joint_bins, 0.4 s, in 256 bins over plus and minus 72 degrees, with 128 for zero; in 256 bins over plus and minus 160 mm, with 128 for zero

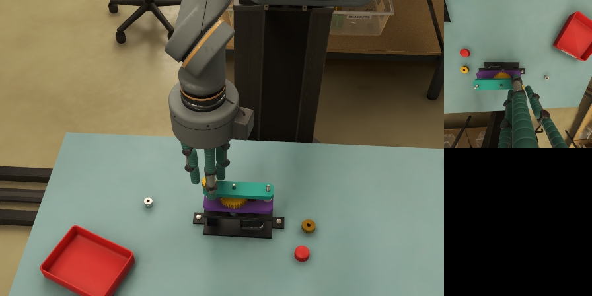R joints 19 -8 38 95 -15 55 -69, 599 -127 119, -1 0 -100, 69 -72 0, 35. Torso joints 817. Base. Camera 1155 -46 857, -65 -7 -76, -8 100 -2

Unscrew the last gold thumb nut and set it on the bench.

118 142 128 129 128 127 207 69 128 128 128 128
